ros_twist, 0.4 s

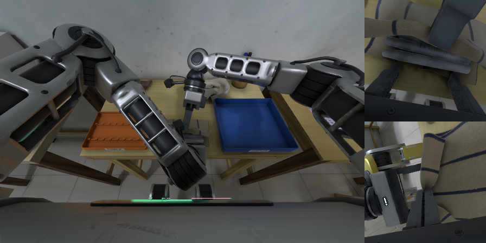R 322 -10 87, -67 20 -71, 73 -1 -69, 2. L 284 -10 18, 56 0 -83, 0 -100 0, 80. Base. Head 0 56. Camera 111 0 440, 56 0 -83, 0 -100 0

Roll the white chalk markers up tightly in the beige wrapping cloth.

right_twist: {linear: {x: 0.039, y: 0.003, z: 0.068}, angular: {x: -0.21, y: -0.48, z: 0.16}}
right_gripper: {position: 0.000}
left_twist: {linear: {x: 0.004, y: 0.000, z: 0.001}, angular: {x: 0.00, y: 0.18, z: 0.00}}
left_gripper: {position: 0.080}
cmd_vel: {linear: {x: 0.000, y: 0.000}, angular: {z: 0.000}}
head: {pan: 0.00, tilt: 0.00}
